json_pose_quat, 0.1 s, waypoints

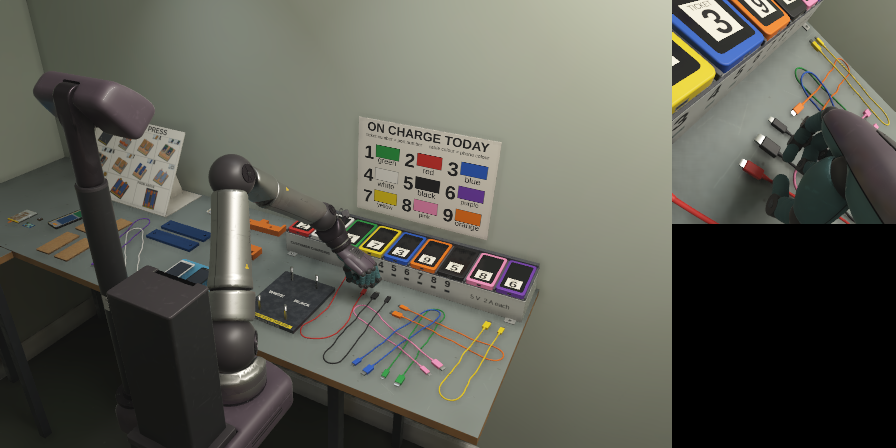R 560 -54 854, 0 0 -100, 10 -99 0, 6, tips 18 32 107, 18 62 108, 6 43 74, -10 40 66, -21 39 60. Base. Camera -628 -623 1802, 76 42 -49, 48 -88 0
{"arm": {"position": [0.560, -0.054, 0.854], "rotation": [0.001, -0.999, -0.051, 0.000], "gripper": 0.006, "thumb": [0.018, 0.032, 0.107], "index": [0.018, 0.062, 0.108], "middle": [0.006, 0.043, 0.074], "ring": [-0.010, 0.040, 0.066], "little": [-0.021, 0.039, 0.060]}, "base": [0.000, 0.000, 0.000]}

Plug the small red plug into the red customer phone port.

{"arm": {"position": [0.558, -0.051, 0.840], "thumb": [0.018, 0.032, 0.106], "middle": [0.006, 0.044, 0.074]}, "base": [0.000, -0.001, 0.000]}
